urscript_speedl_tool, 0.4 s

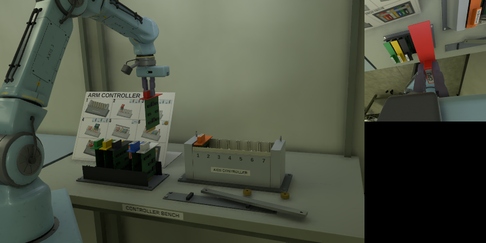R -125 178 1229, 0 100 1, 93 0 -38, 13. Camera 482, -1 23 97, 100 5 0

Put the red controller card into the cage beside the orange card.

speedl(in_tool([0.054, 0.226, -0.004, -0.01, 0.02, 0.00]), a=5)
rq_move(255)
